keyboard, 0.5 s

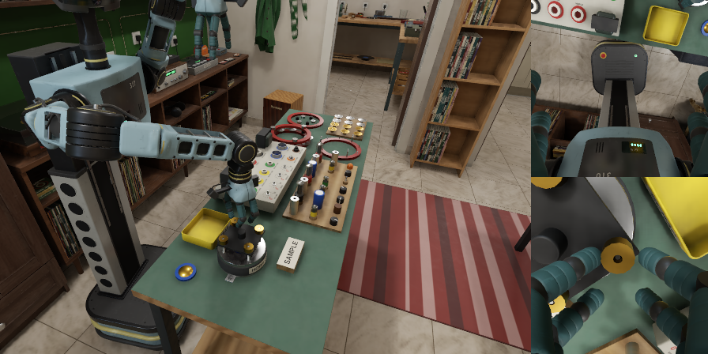R -53 575 652, 0 100 0, -55 0 84, 26, tips 19 -20 131, 19 22 131, -19 21 131, -19 -21 131. L -129 170 852, 0 100 0, -19 0 -98, 112, tips 19 66 131, 19 -66 131, -19 -66 131, -19 66 131. Base. Camera 680, 2 56 83, 100 -3 0

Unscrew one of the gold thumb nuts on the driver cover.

R> d2 s6 e20 x26 thumb 0 12 -6 index 0 -20 -8 middle 0 -21 -9 ring 0 20 -9
